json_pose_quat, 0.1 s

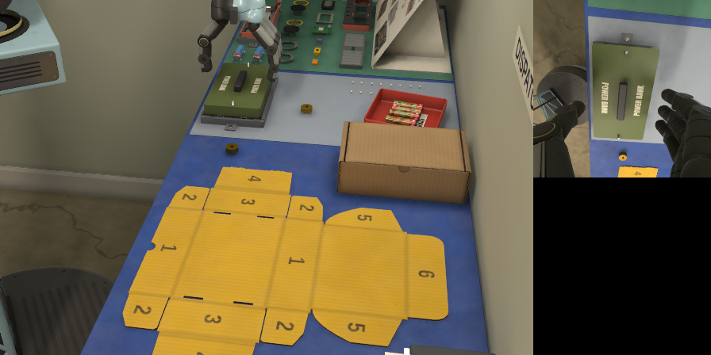R 565 6 913, 1 0 -100, 85 -52 1, 125, tips 0 -76 176, 30 73 178, 0 73 178, -30 73 178. Base. Camera 18 -1348 1610, 34 75 -57, 91 -41 0
{"arm": {"position": [0.565, 0.006, 0.913], "rotation": [0.003, 0.872, 0.489, 0.003], "gripper": 0.125, "thumb": [0.000, -0.076, 0.176], "index": [0.030, 0.073, 0.178], "middle": [0.000, 0.073, 0.178], "ring": [-0.030, 0.073, 0.178]}, "base": [0.000, 0.000, 0.000]}

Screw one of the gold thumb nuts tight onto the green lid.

{"arm": {"position": [0.569, 0.000, 0.923], "rotation": [0.003, 0.846, 0.534, 0.003], "gripper": 0.106, "thumb": [0.000, -0.066, 0.176], "index": [0.030, 0.062, 0.178], "middle": [0.000, 0.061, 0.178], "ring": [-0.030, 0.062, 0.178]}}
